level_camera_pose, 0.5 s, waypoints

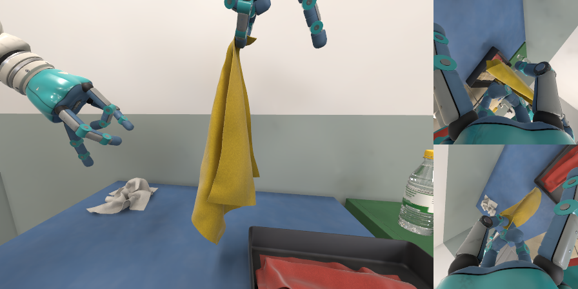R 38 -103 259, -15 86 49, -31 44 -85, 0, tips 0 -3 119, 98 0 106, 0 9 124, 17 0 79. L -174 37 298, 73 63 27, -11 -28 95, 46, tips 0 29 123, 98 0 107, 0 -30 123, 17 0 79. Base. Head 6 12. Camera 314, 0 20 98, 100 0 0
R509474315485586549469544415000t500500500i500500500m500500500r500500500 L456509325573563527489472595046t500500500i500500500m500500500r500500500 B500500500 E500500

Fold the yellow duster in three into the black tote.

R509474315493586551457543421000t500504498i499500500m500494497r500500501 L460513318579552531477478595045 B500500501
